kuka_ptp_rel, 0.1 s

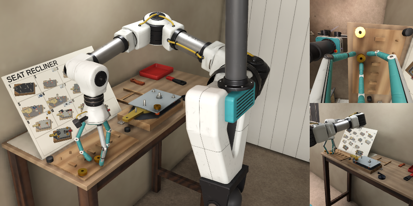R joints 109 12 -102 102 -80 78 -68, 411 97 22, 0 0 -100, 91 -43 0, 40, tips 0 -27 200, 23 14 200, -23 13 200. Torso joints 275. Base. Camera -307 791 708, 52 -73 -44, -81 -58 1

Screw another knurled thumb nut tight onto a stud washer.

GRIP(29.5)
